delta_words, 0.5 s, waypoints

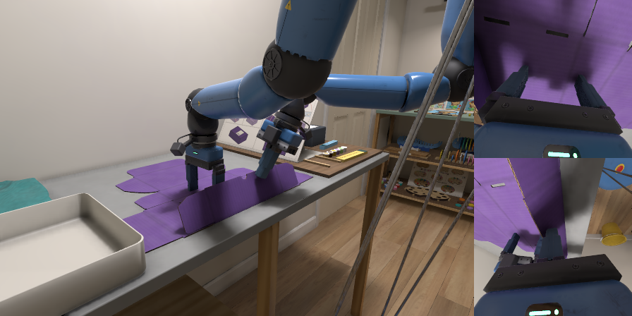R 63 239 690, -42 90 -10, 68 24 -70, 0. L -82 296 707, 0 100 0, -70 0 71, 93. Base. Camera 311, 0 28 96, 100 0 0

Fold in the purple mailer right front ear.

R right 99 up 2 near 2 tipaway 6 cw 3 tipright 16 open 1 L right 2 down 8 near 3 tipaway 0 open 1 B500500500
